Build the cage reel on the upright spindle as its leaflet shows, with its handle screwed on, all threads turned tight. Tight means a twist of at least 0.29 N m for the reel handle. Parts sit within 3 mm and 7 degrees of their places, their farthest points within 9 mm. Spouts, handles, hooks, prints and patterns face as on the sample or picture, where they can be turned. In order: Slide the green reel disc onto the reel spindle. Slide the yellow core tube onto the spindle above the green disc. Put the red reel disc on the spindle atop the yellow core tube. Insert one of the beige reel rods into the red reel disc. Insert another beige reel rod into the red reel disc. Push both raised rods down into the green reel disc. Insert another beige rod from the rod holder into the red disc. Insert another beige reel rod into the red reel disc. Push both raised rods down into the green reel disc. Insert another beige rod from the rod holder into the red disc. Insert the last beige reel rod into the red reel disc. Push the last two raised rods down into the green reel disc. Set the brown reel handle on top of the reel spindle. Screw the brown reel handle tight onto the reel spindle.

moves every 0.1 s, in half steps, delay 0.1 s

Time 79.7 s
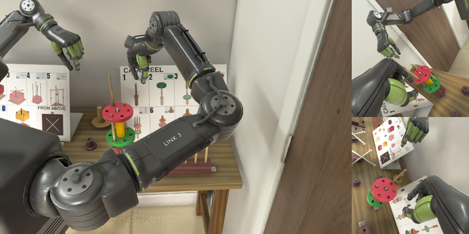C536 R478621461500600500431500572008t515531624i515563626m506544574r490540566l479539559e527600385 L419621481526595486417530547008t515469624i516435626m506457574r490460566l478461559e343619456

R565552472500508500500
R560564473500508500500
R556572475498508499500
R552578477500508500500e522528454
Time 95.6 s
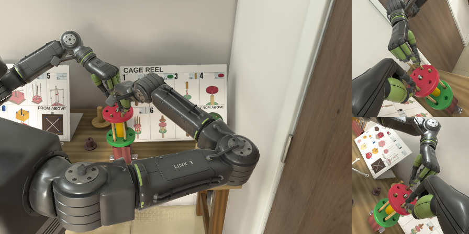C536 R462645455483596524446470579000t515541624i517552626m506544568r490541560l479540555e536619371 L449646472526596486417530547000t515460623i518448626m506457568r490459561l479460555e359632456

R498508499 L498508499
R498508499 L498508499
R498506499 L498508499
R498506499 L498508499
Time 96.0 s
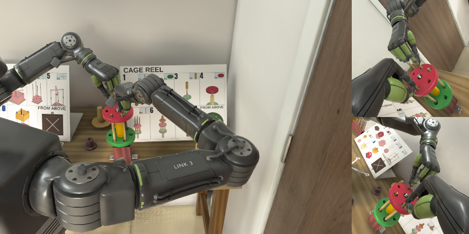C536 R462646455483596524446470579000t515541624i517552626m506544568r490541560l479540555e536619371 L449647472526596486417530547000t515460623i517448626m506457568r490459561l479460555e359632456

R498508499 L500508500
R498508499 L500508500
R499508497 L499508497
R499510497 L499512497
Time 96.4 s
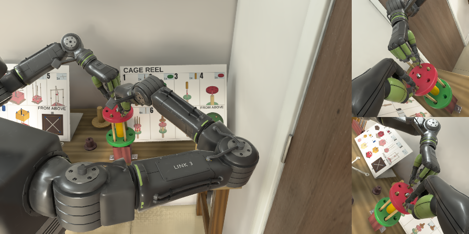C536 R462647455483596524446470579000t515541624i517552626m506544568r490541560l479540555e536620371 L449648472526596486417530547000t515460623i517448626m506457568r490459561l479460555e359633456

R498512499e499500502 L498512499
R498512499e500498500 L498512499e497500501
L498510499
R501508498
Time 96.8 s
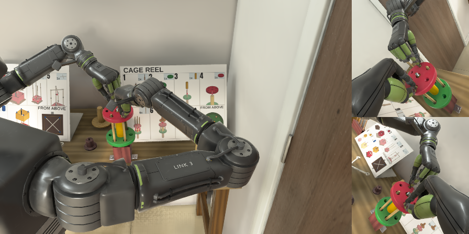C536 R462648455483595525446470579000t515541624i517552626m506544568r490541560l479540555e536620370 L449649472526595486417530547000t515460623i517448626m506457568r490459561l479460555e359633455

R500510500
Ri501497499
hold
R500508500
R498504499 L498504499
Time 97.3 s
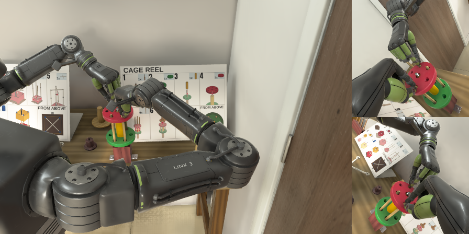C536 R462648455483595525446470579000t515541624i517552626m506544568r490541560l479540555e536620370 L449649472526595486417530547000t515460623i517448626m506457568r490459561l479460555e359633456

R499498497i500498499 L498498499
R504490498t500499499i500501500m500500501r500500502l500500501 L496488499t501500500i500499500m500500502r499500501l500501501
R514484497497500498500t500492500i499508501m500500504r500499504l501499503 L489474495500494500500t500506501i499492501m500500504r500500502l500500502
R538486494495504497500t500488500i498512500m500500506r500499505l500499504 L473460489500486500500t500510501i498488501m500500506r500501505l500500503
